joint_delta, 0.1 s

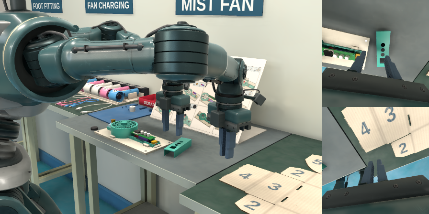R joints 106 64 -118 104 -86 76 -144, 439 -339 98, 0 0 -100, 3 -100 0, 10. L joints 93 2 -107 79 -83 74 90, 453 -52 69, 0 0 -100, 26 -97 0, 49. Torso joints 370. Base. Camera -109 -980 452, 47 84 -27, 87 -49 0

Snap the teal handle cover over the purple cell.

L484467494452497490578500 B500500500
